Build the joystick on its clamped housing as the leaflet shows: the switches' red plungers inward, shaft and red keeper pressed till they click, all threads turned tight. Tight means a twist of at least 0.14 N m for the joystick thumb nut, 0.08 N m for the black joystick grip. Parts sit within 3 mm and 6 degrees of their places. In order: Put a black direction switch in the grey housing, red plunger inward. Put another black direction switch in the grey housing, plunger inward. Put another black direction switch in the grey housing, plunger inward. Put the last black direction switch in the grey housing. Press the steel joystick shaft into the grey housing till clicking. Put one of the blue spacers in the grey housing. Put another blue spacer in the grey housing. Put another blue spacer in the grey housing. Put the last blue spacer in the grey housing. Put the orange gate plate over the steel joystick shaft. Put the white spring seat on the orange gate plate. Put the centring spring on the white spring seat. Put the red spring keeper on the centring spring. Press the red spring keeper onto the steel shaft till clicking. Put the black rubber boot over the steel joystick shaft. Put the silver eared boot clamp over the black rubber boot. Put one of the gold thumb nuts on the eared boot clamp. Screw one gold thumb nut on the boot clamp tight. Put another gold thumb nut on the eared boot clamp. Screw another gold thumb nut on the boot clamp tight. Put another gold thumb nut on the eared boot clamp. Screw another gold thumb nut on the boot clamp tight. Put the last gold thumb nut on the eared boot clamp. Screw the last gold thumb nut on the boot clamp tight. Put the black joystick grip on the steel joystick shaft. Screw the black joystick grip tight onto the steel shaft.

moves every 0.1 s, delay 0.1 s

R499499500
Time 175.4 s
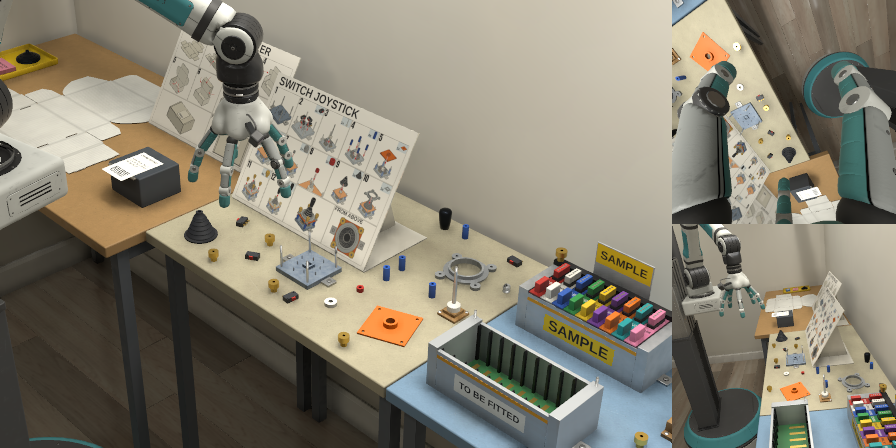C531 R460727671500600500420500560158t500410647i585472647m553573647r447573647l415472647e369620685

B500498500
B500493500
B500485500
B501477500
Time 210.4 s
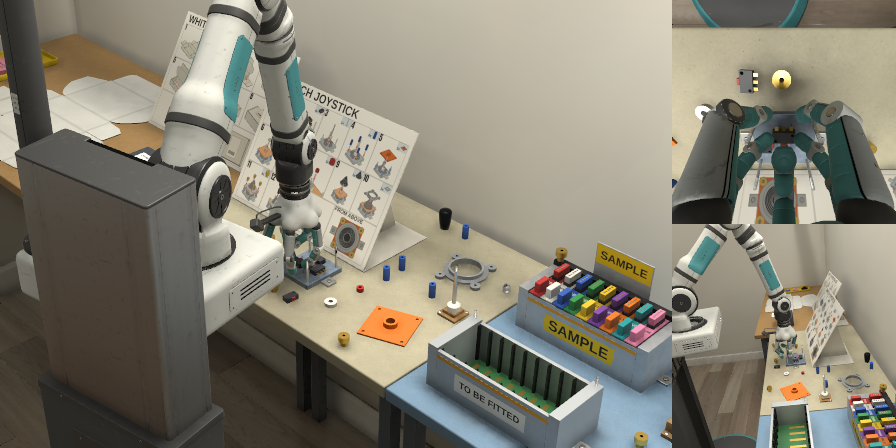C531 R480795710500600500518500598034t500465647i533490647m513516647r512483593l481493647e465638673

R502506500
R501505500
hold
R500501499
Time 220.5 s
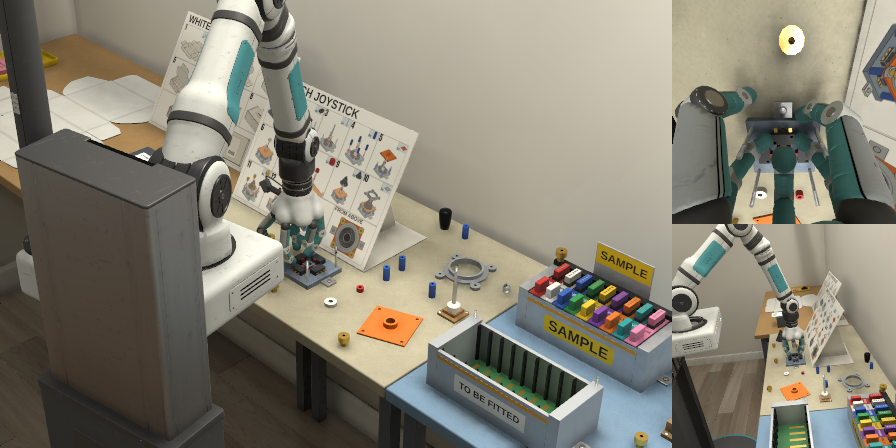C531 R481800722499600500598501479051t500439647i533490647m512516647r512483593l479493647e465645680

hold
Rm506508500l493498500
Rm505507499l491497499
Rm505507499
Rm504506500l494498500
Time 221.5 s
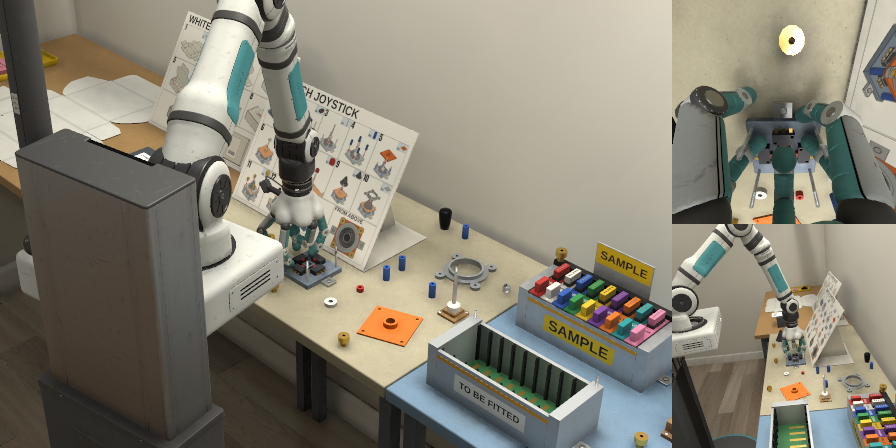C531 R481800722499600500598501479058t500439647i533490647m517523647r512483593l472491647e465645680

hold
R500495499
R500492499
R501491498
R501492498
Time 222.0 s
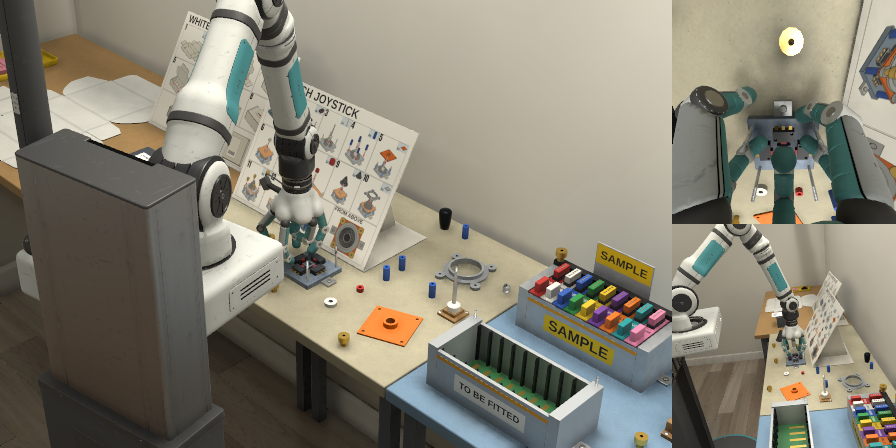C531 R481798721499600500598501479058t500439647i533490647m517523647r512483593l472491647e465644678

R500495499
R500498499
hold
hold
R501492497t500502500i497501500m498497500r479529550l503501500
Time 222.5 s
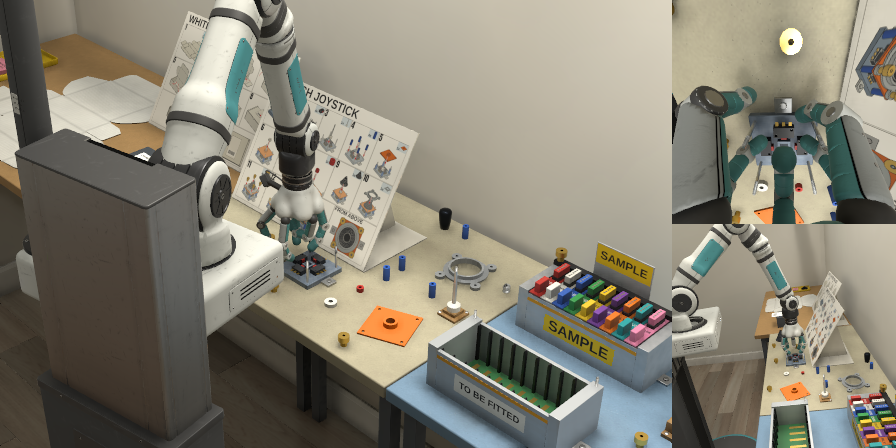C531 R481796721499600500598501479058t500439647i533490647m517523647r512483593l472491647e465643678

R503484494t500506500i493502500m497496500r474535554l505502500
R511474488t500509500i490503500m497496500
R521467481t500511500i495501500l504501500
R533469476t500511500i495502500
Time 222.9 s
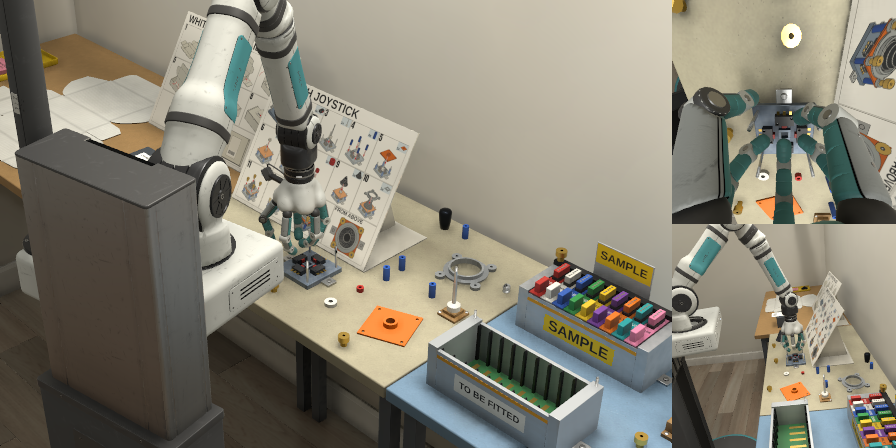C531 R484788718499600500598501479048t500446647i526492647m514520647r489514645l476492647e465635669

R542477474t500511500i497501500
R548484474t500511500
R550487473t500511500
R551488473t500511500
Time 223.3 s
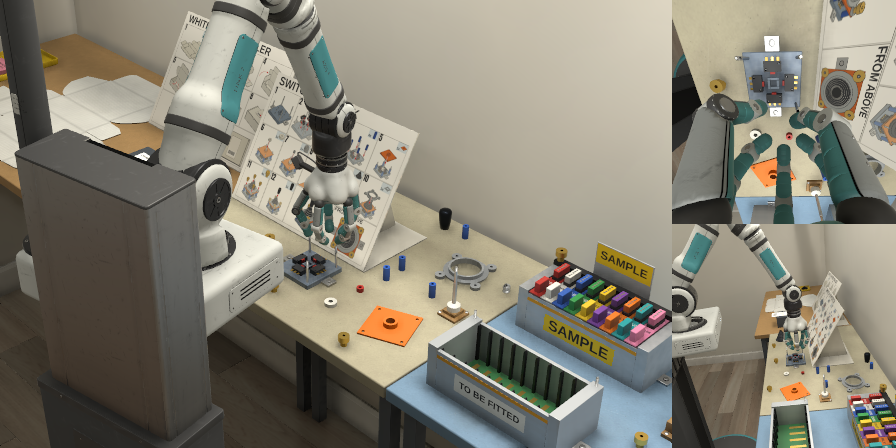C531 R503779707499600501598501479042t500459647i522493647m514519647r486518647l478493647e472631659

R551487473t500511500
R550485473t500511500
R549484473t500504498i494502497m496495497r503496497l505502497
R548483473t500513493i480506489m488483489r512484489l519507489
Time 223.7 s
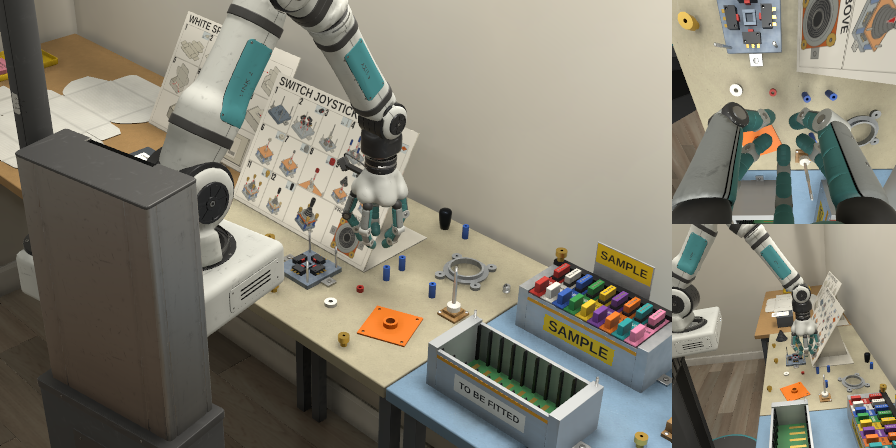C531 R525773695499600501598501479032t500473647i522493647m514519647r486518647l478493647e480631651

R548483474499501499500t500503500i501500500m500501500r500501500l499500500
R547485475t500506499i495502498m497496498r503496498l505502498
R544489476500500499500t500511495i488504492m492489492r508489492l513504492
R537500478t500498501i507498503m504506503r496506503l493498503
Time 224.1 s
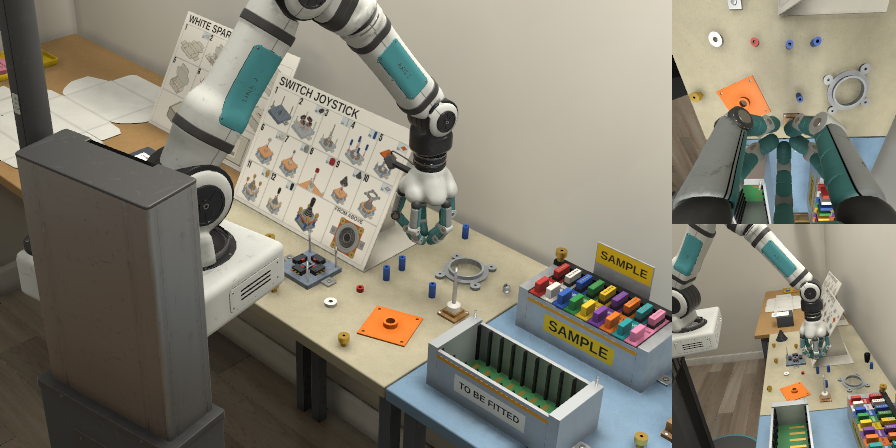C531 R546766684499600500598501479017t500480644i514496643m509512643r491512643l486496643e486632645

R528513482t500495503
R516525490l487497506
R505532497t500497502
R499535500
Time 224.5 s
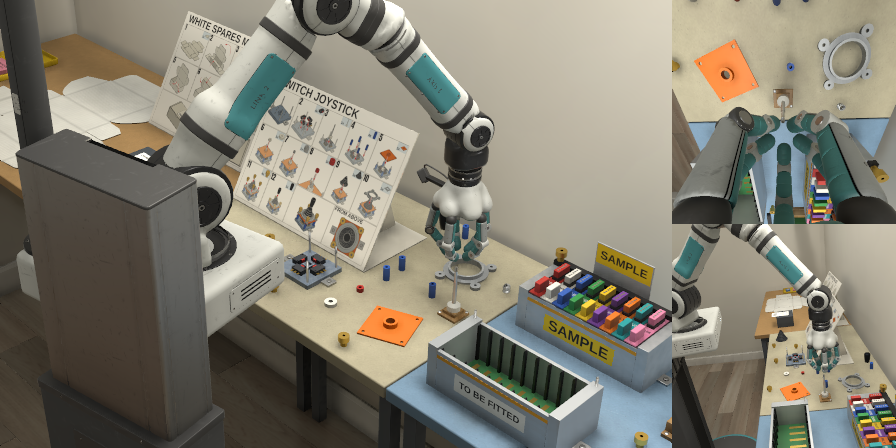C531 R557772678499600501598501479026t500478646i520494646m512517646r488517646l480494645e493637644

R499534500
R499526500
R499517499
R499508499
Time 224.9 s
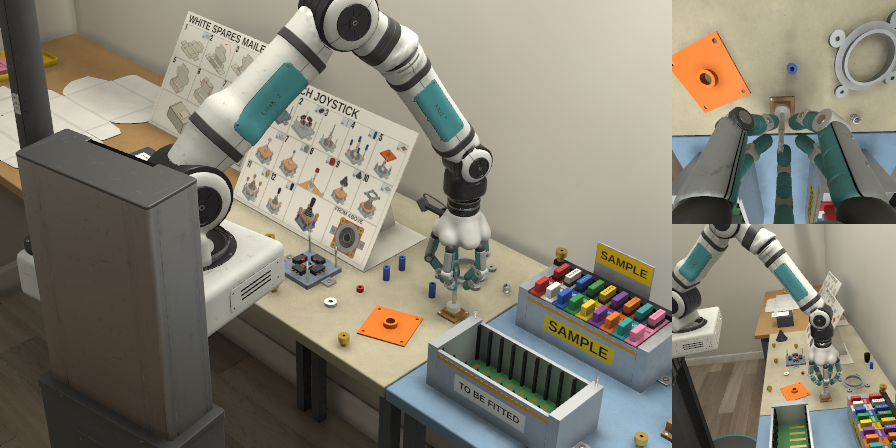C531 R557787678500600500598500479030t500477647i522493646m513518646r487518646l478493646e501645648

hold
hold
hold
hold
R498499500
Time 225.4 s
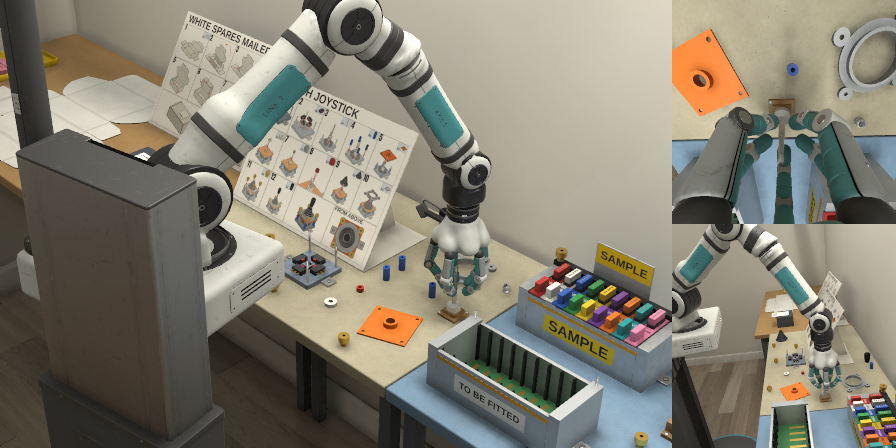C531 R557789678500600500598500479030t500477647i522493646m513518646r487518646l478493646e501646649

hold
hold
hold
R498503499t500504500i497501500m499498500r501498500l503501500
R497508499t500505500i496501500m498497500r502497500l504501500
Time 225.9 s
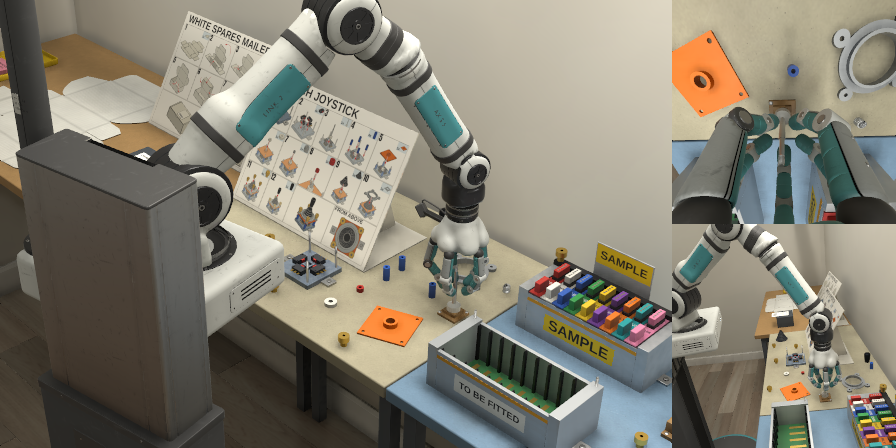C531 R556789678500600500598500479029t500478647i521493646m513518646r487518646l479493646e501646649

R497511500t500505500i496501500r502496500
R498512500t500504500i496501500m498496500r503496500l504501500
R499512499t500504498i495502498m497496498r503496498l505502498
R500510499t500513493i483506490m490486490r510486490l517506490
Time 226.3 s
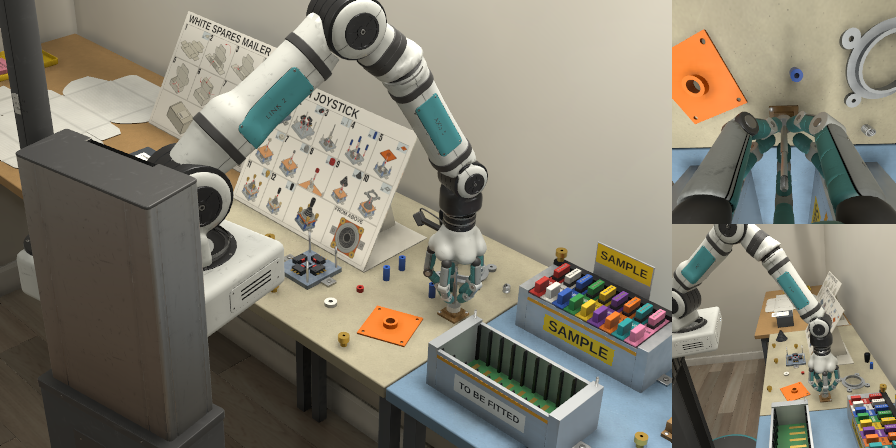C531 R556795678500600500598500479018t500484646i516495646m511514646r490514646l483495646e503649650

Rt500500501i499500500m499499500r500499500l501500500
Rt500503499i495501498m497496498r503496498l505501498
Rm499499500l502500500
Rt500496502i504499503m502503503r498504503l496499503
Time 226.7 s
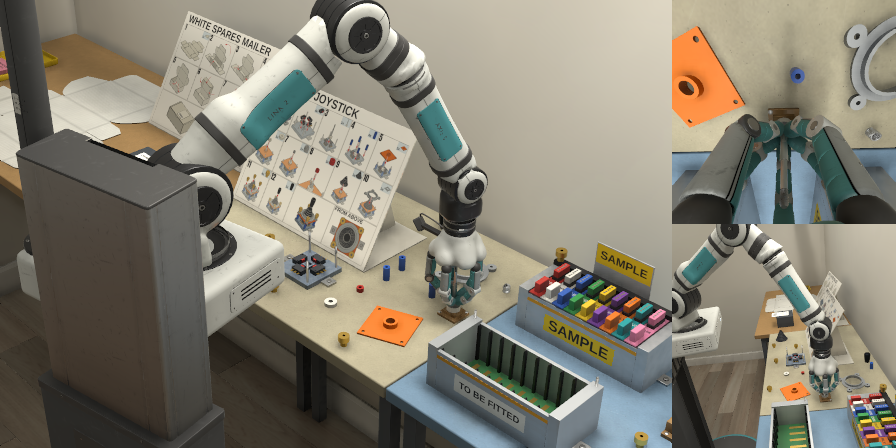C531 R556796678500600500598500479007t500488645i510497644m507509643r493509643l489496643e504650650

hold
Rm503504503r497505503
Rt500499500r499502501
hold
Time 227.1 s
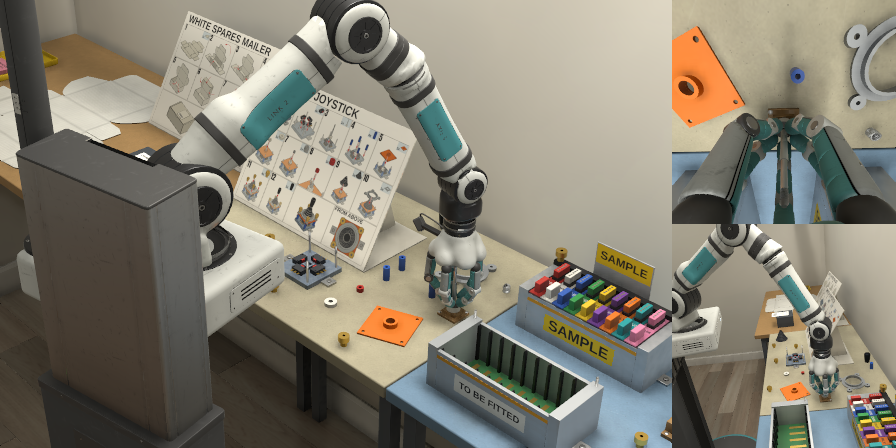C531 R556796678500600500598500479017t500484647i515495647m510513646r490514647l485495647e504650650

hold
Rt500502500i498500500m499499500r501499500l502501500
Rt500505500i495502500m497496500r503496500l505502500
hold
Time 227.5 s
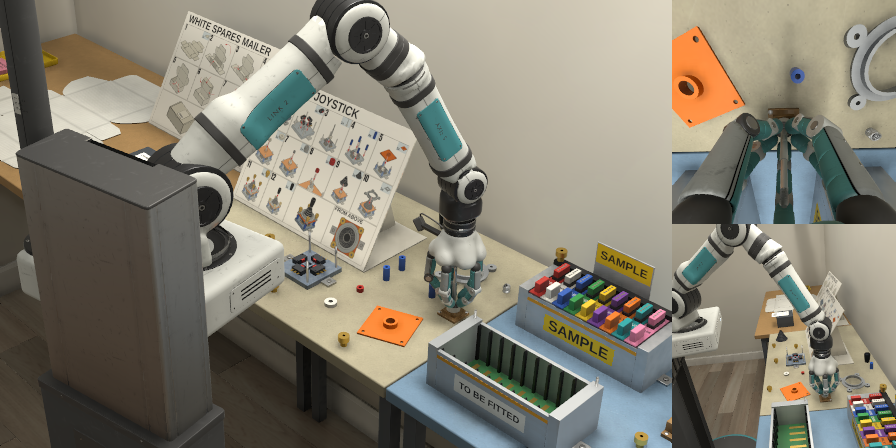C531 R556796678500600500598500479014t500486647i514496647m509512647r491513647l486496647e504650650

Rt500505500i494502500m497496500r503496500l505502500
Rt500505500i494502500m497495500r503495500l506502500
Rt500505500i492502502m496495500r503495500l507502501
Rt500506499i492502501m495493501r504494501l508502501
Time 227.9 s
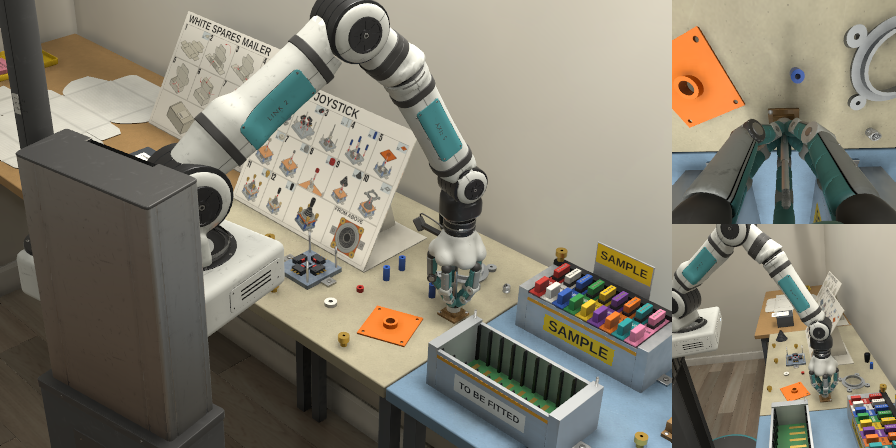C531 R556796678500600500598500479005t500490648i510497650m507509648r493509648l490497649e504650650

Rt500503497i492502494m496495496r503495496l507502495
R499501499t500507495i486505488m493490491r507490492l513504489
Rt500511492i481507484m490486486r510486487l519506484
R499499500t500512493i480507485
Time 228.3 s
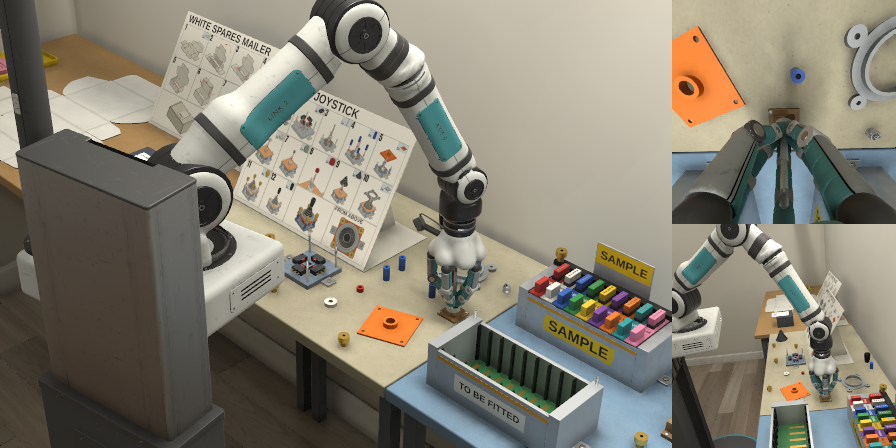C531 R556796678500600500598500479003t500491647i509497649m506508647r494508647l491497648e504650650

R499493500t500511494i481506487l518506488
R499487500i481506487m490487490
R495481502r510488490
R488477506l518505488
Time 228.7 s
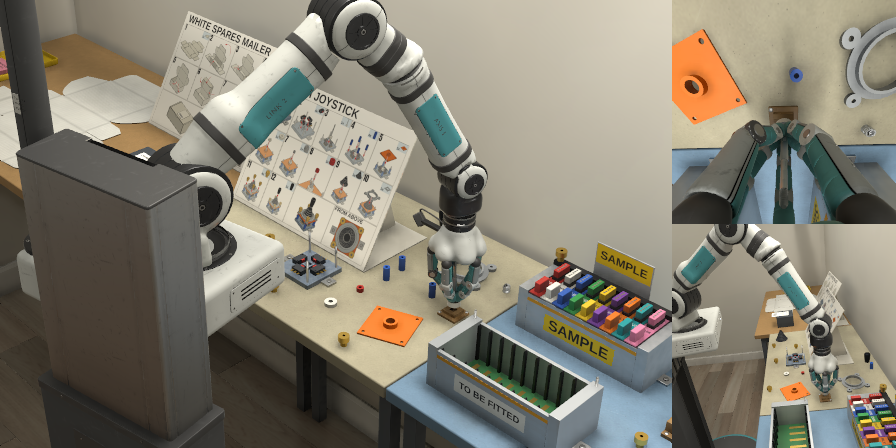C531 R555792679500600500598500479003t500491647i509497648m506508647r494508647l491498648e501647650

R474479514
R462485520
R455491523
R453496523
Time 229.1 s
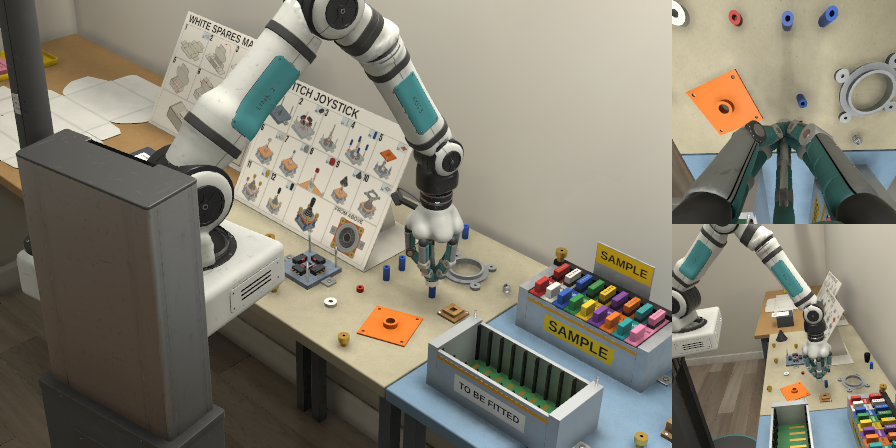C531 R540785687500600500598500479003t500491647i509497648m506508647r494508647l491498648e491639653

R453498522
R453498522
R453498523
R453498523
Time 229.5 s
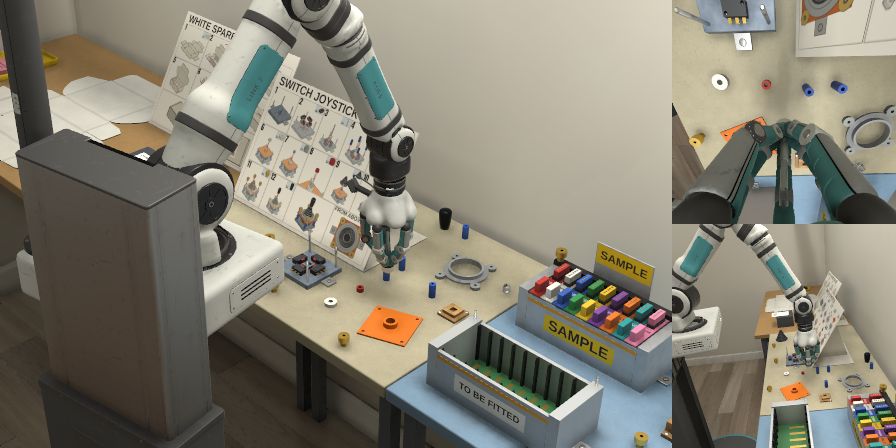C531 R519784698501600500598499479003t500491647i509497648m506508647r494508647l491498648e481636658

R453497522
R454496522
R455496523i480506486m491487490r509488491
R457499521
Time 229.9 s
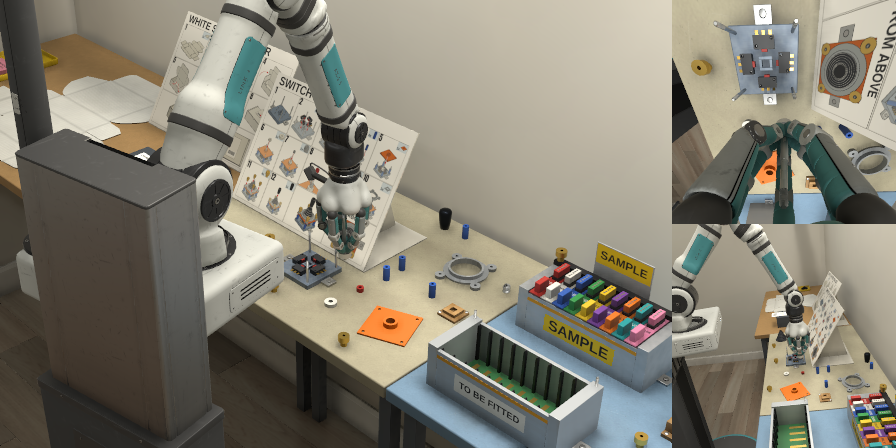C531 R499783708501600500598499479003t500491647i509497648m506508647r494508647l491498648e470633663

R464506518
R472513515
R483515509
R493513503
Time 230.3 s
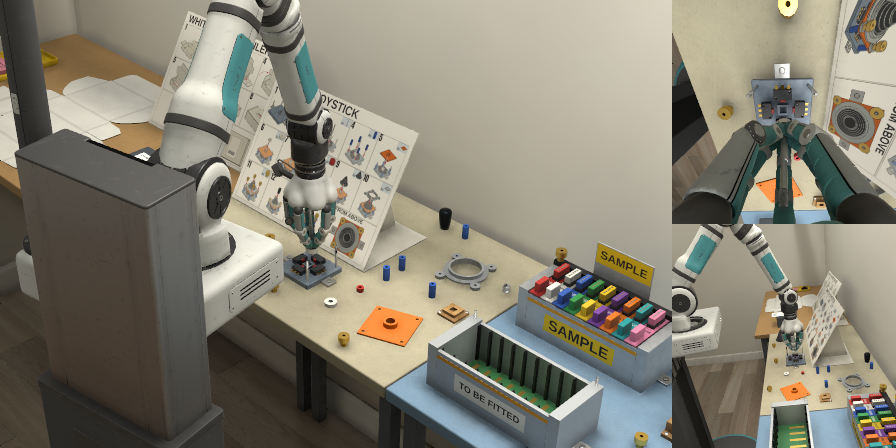C531 R486788715500600500598500479003t500491647i509497648m506508647r494508647l491498648e466636670

R499507500
R500502499
hold
hold
hold
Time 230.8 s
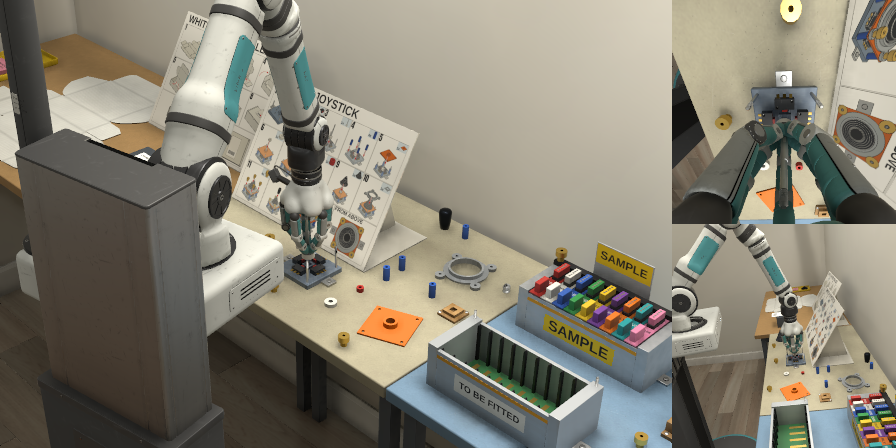C531 R486790715500600500598500479003t500491647i509497648m506508647r494508647l491498648e466638672

hold
R502499498
hold
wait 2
R500502500500500501500
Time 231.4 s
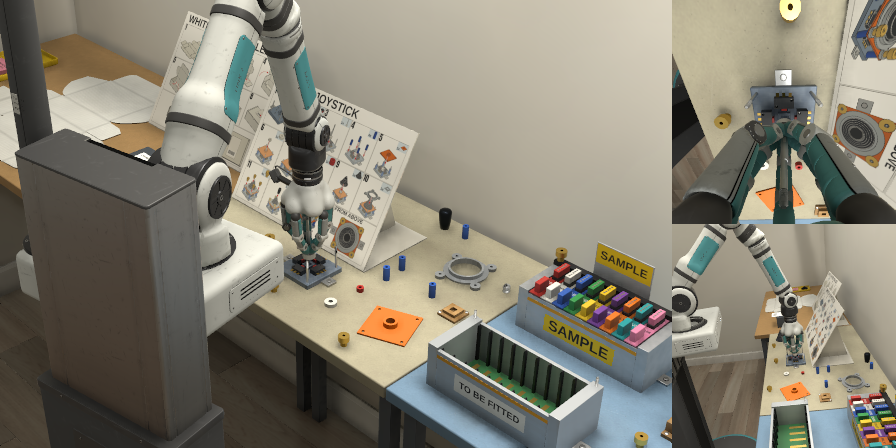C531 R486790715500600500598500479003t500491647i509497648m506508647r494508647l491498648e466638671

R500505500t500510494i479505485r509489491l519504487
R500505500500500501500
R500504499
R500504498
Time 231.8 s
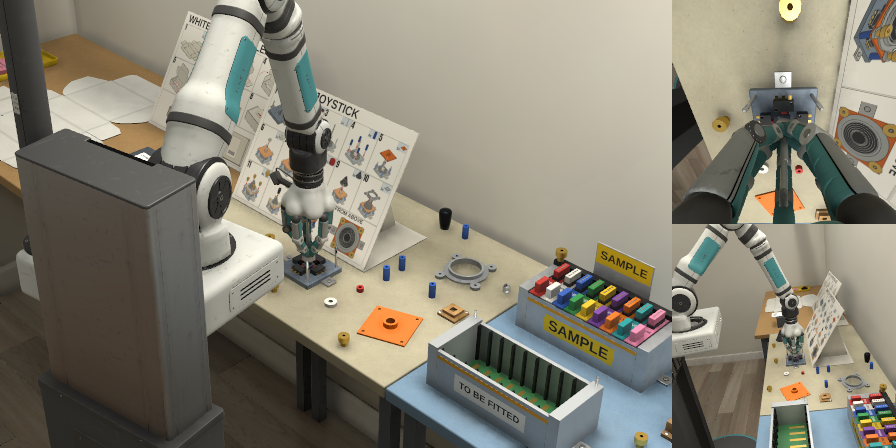C531 R486792716499600500598501479003t500491647i509497648m506508647r494508647l491498648e467639673

R500503498
hold
hold
hold
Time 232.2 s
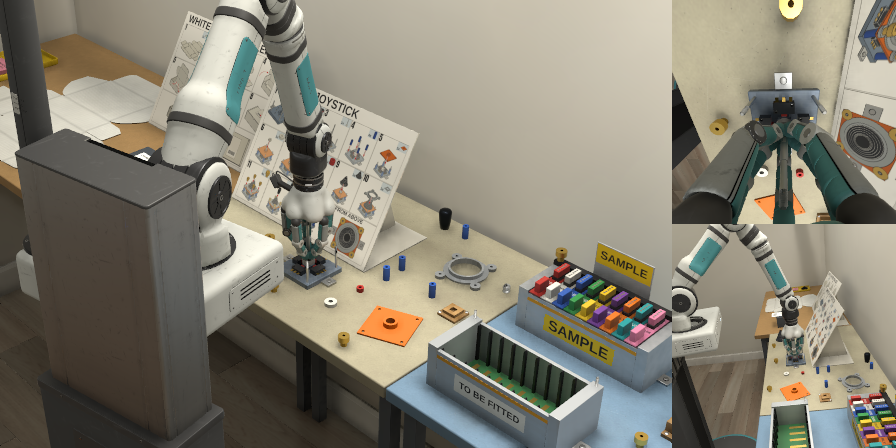C531 R486794716499600500598501479003t500491647i509497648m506508647r494508647l491498648e468640674

R500501499t500515491i473508479m488481485r513483486l526507481
R500504499t500518488i469509475m485478481r516480482l529508477
R500505499
R500505499
R500508499l530507476
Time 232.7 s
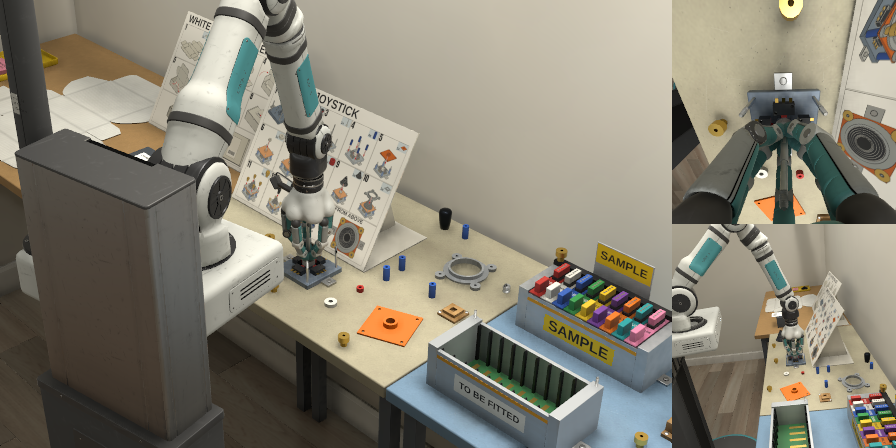C531 R486795716499600500598501479002t500492646i509497648m506508647r494508647l491498648e468641674

R500510498t500518487i472509477m484477479r516478480l528508478
R500511499
R500512499
hold
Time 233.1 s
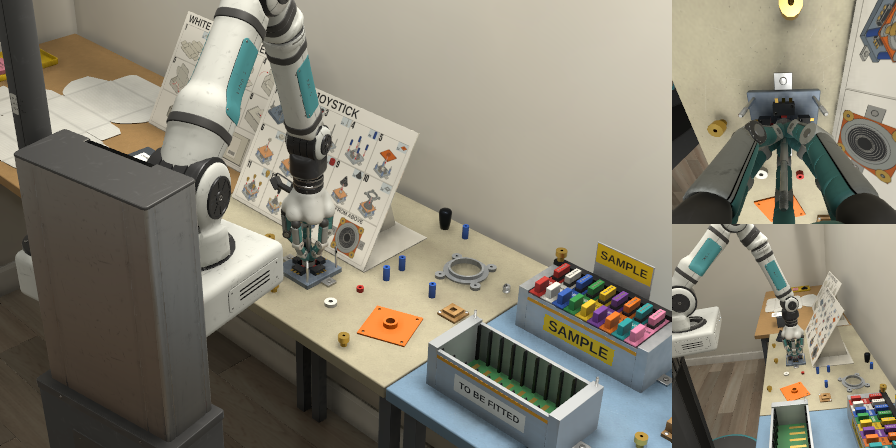C531 R486795716499600500598501479002t500492646i508497648m505508647r494508647l491498647e468641675

hold
R500508499
R500504499
R500501499
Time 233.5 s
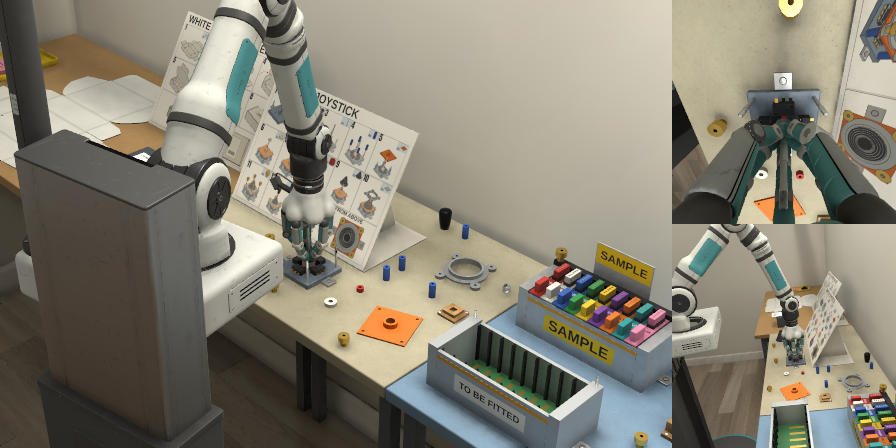C531 R486795716499600500598501479002t500492646i508497647m505508647r494508647l491498647e468641674

R500498499
R500496499
R500495499
hold
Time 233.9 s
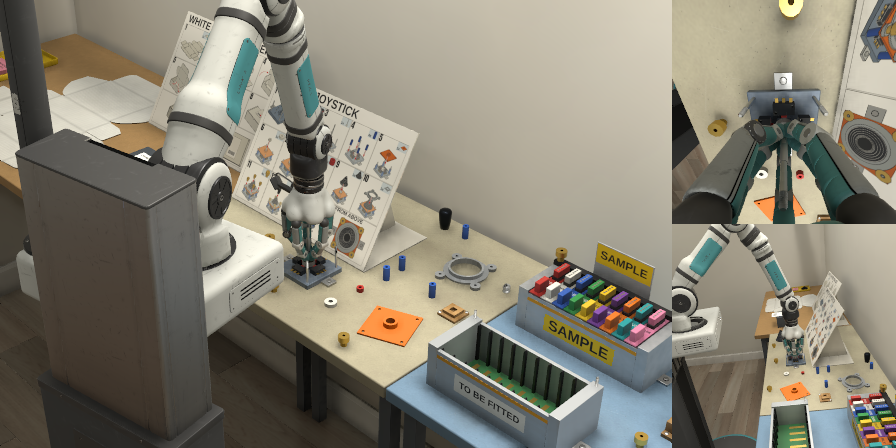C531 R486795716498600500598501479002t500492646i508497647m505508647r494508647l491498647e468641674

hold
Rt500510494i485505490m491488491r509488491l515504490
Rt500499500i499500500m499500500r500499500l500500501
Ri501500500m500501500r500501500l499500500
hold
Rt500500499i501500499m501500499r500500499l500500499
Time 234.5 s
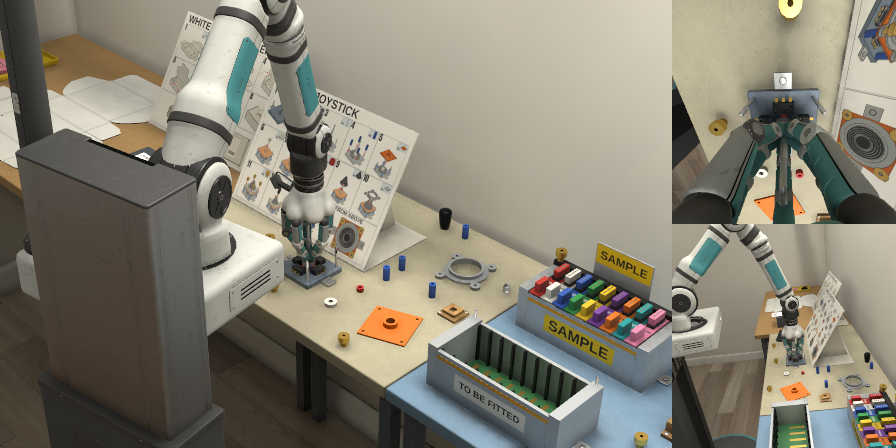C531 R486794716499600500598501479006t500490647i510497648m506510648r493510648l489497648e468640674

Rt500499499m501500499r500500499l500500499
Rt500495500i505498499m503503499r498503499l496498499
Rt500493500i506498499m503504499r497504498l494497498
Rt500496501i505498500m502503500r498503499l496498499
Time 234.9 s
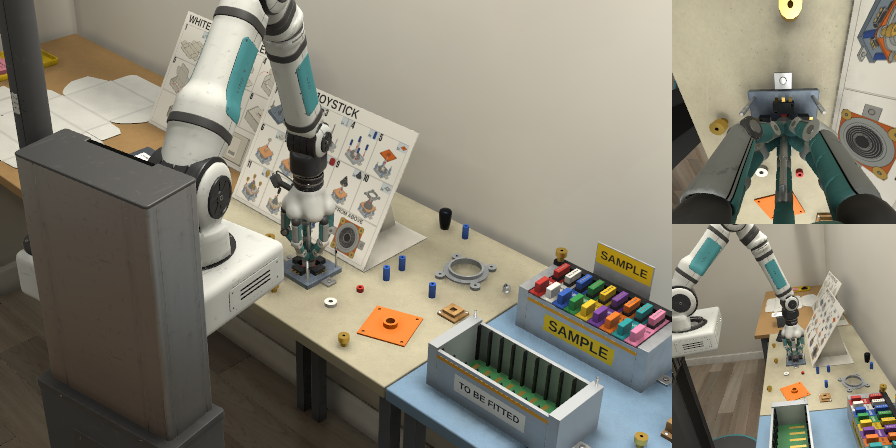C531 R486794716499600500598501479013t500486646i513496647m508512646r491512646l486496647e468640674

Rl498499500
Ri501500500r500500501
hold
Rl501500500
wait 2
R500492499t500497500i503499500m502502500r498503500l497499500
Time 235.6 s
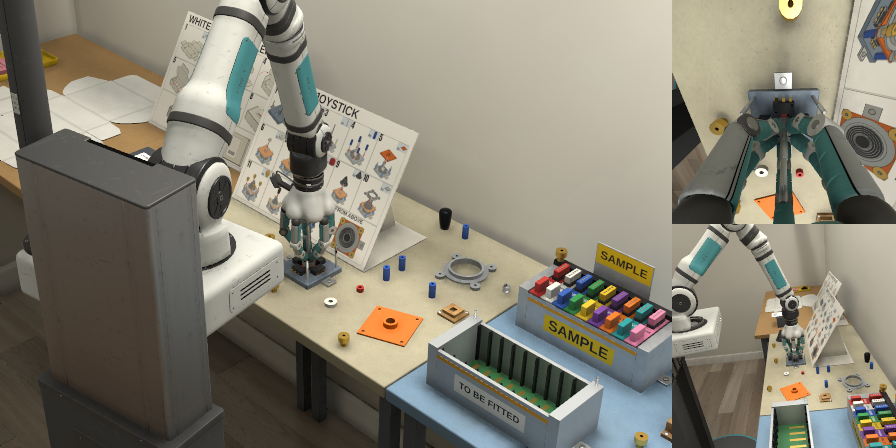C531 R486794716499600500598501479016t500484647i516495646m509513647r491513647l485495647e468640674

R500483499t500493500i506498500m504505500r496505500l494498500
R500476498t500492500i507498500m504506500r496506500l493498500
R500472498
R500470499l497499500
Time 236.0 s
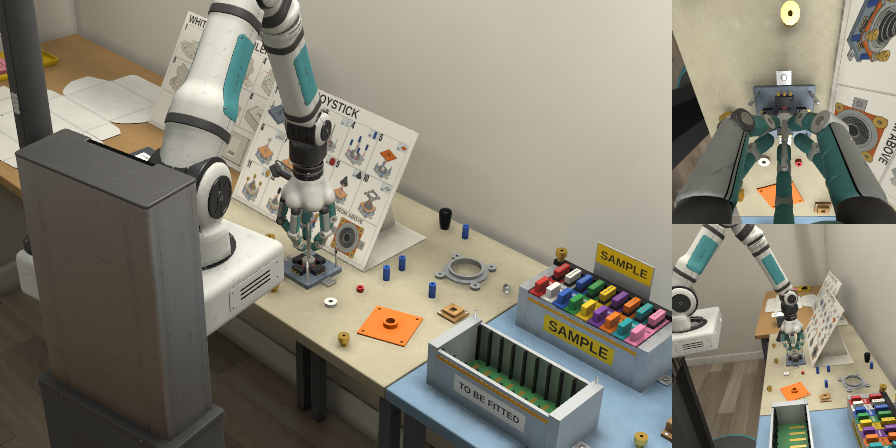C531 R486784716499600500598501479029t500477647i522493646m513518647r487518646l479493647e465634668

R501470499m501501500
R507471497
R517474493499499500500
R534486486500498500500
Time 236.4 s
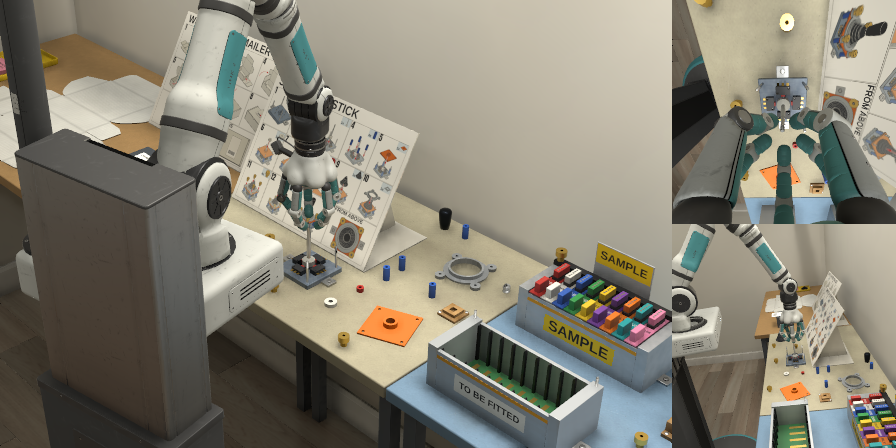C531 R489772714499600500598501479031t500476647i523493646m514519647r486519647l477493647e463628659

R549499481500498500500
R556509478500497500500
R556514478500497499500
R554516478500497499500
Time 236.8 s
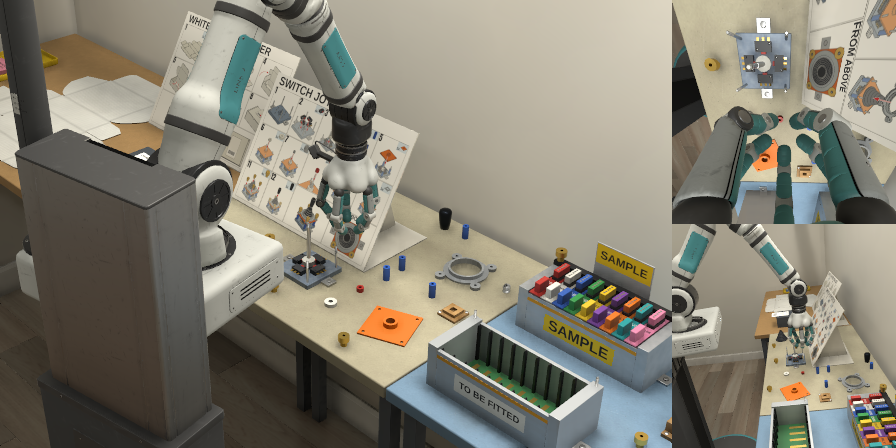C531 R512775706498600500599502483032t500476647i523493646m514519647r486519647l477493647e474631657

R554517479500496499500
R554519480500496499500
R553521482500496498500
R549523484500496498500
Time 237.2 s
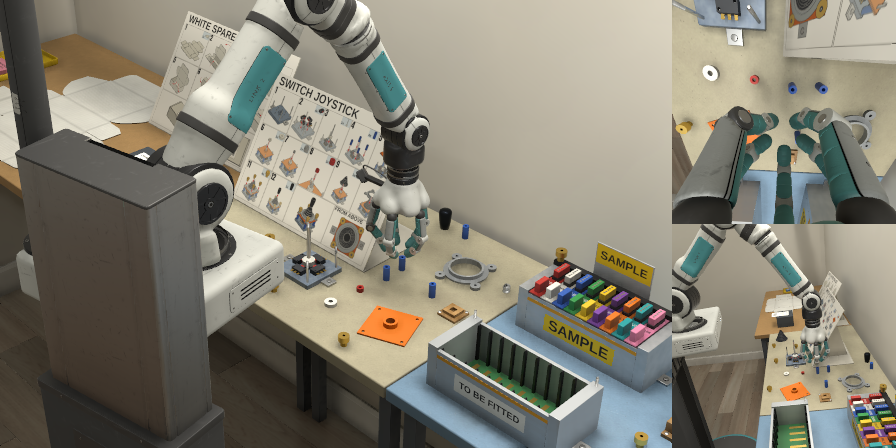C531 R536783697499600500599501489032t500476647i523493646m514519647r486519647l477493647e489640657

R541523486500497499500
R524521491
R508517496
R500509499
